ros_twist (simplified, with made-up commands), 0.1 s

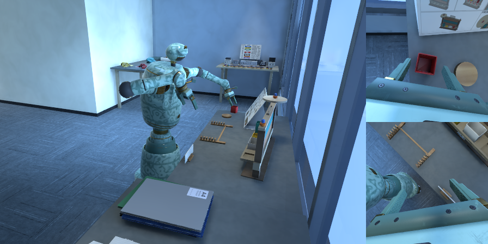R 349 -329 310, 25 40 -88, 84 -54 0, 110. L 501 603 83, 50 -14 -86, -27 -96 0, 80. Base. Camera 789 -1729 744, -30 89 -35, 94 33 2

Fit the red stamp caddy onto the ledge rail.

right_twist: {linear: {x: 0.000, y: 0.000, z: 0.000}, angular: {x: 0.00, y: 0.00, z: 0.00}}
right_gripper: {position: 0.110}
left_twist: {linear: {x: 0.028, y: -0.007, z: -0.090}, angular: {x: 0.00, y: 0.00, z: 0.00}}
left_gripper: {position: 0.080}
cmd_vel: {linear: {x: 0.000, y: 0.000}, angular: {z: 0.00}}
